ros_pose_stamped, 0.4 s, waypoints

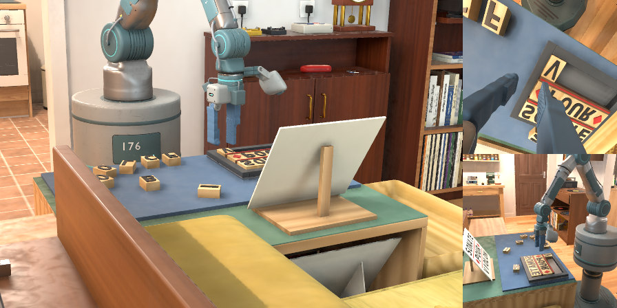R 472 184 82, 0 0 -100, -31 95 0, 40. Base. Camera 2029 -358 515, -91 32 -28, 33 94 2
pose: {position: {x: 0.4720, y: 0.1844, z: 0.0815}, orientation: {x: -0.158, y: 0.987, z: 0.002, w: 0.002}}
gripper: {position: 0.0397}
base: {forward: 0.0000, left: 0.0000, turn_left: 0.000}

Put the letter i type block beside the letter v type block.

pose: {position: {x: 0.5827, y: 0.1214, z: 0.0822}, orientation: {x: -0.385, y: 0.923, z: 0.005, w: -0.002}}
base: {forward: 0.0000, left: 0.0001, turn_left: 0.000}
